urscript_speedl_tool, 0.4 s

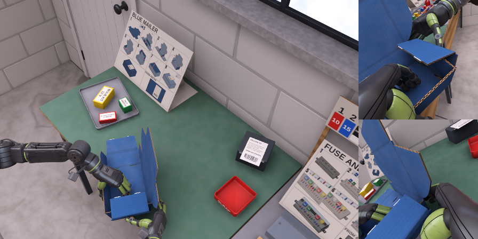R -131 1100 506, -64 39 66, 73 6 68, 96, tips 15 -13 122, 21 102 125, 4 106 125, -12 107 122, -27 101 104. L -239 1143 565, 6 94 -34, -98 11 14, 66, tips 15 -4 124, 21 -86 126, 4 -84 125, -12 -83 121, -27 -83 109. Base. Camera 2012, 0 77 64, 100 0 0

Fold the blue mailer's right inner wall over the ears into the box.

speedl(in_tool([-0.009, 0.024, -0.023, 0.35, -0.02, -0.14]), a=5) # right
rq_move(2) # right
set_thumb([0.000, 0.000, 0.000]) # right
set_index([0.000, -0.004, 0.002]) # right
set_middle([0.000, 0.000, 0.000]) # right
set_ring([0.000, 0.000, 0.000]) # right
set_little([0.000, 0.000, 0.000]) # right
speedl(in_tool([0.038, -0.023, 0.015, 0.13, -0.04, -0.35]), a=5) # left
rq_move(84) # left
set_thumb([0.000, 0.000, 0.000]) # left
set_index([0.000, 0.000, 0.000]) # left
set_middle([0.000, 0.000, 0.000]) # left
set_ring([0.000, 0.000, 0.000]) # left
set_little([0.000, 0.000, 0.000]) # left
set_base([0.000, 0.000, 0.000])
